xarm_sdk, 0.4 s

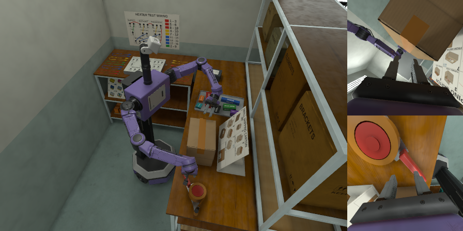R 638 -309 90, -5 20 -98, -87 -48 -6, 46. L 527 83 256, 18 -92 -34, 85 32 -43, 35. Base. Camera 927 -859 1276, -42 56 -72, 81 59 -1
right.set_servo_cartesian([638.4, -308.7, 89.8, -176.5, 11.6, -60.5])
right.set_gripper_position(418)
left.set_servo_cartesian([526.5, 82.6, 256.1, -128.4, 57.1, 157.6])
left.set_gripper_position(316)
base.move(0.0, 0.0, 0.0)

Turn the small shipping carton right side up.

right.set_servo_cartesian([636.2, -282.6, 96.6, -179.7, 24.1, -77.6])
left.set_servo_cartesian([468.9, 130.7, 239.2, -111.5, 46.5, 182.4])
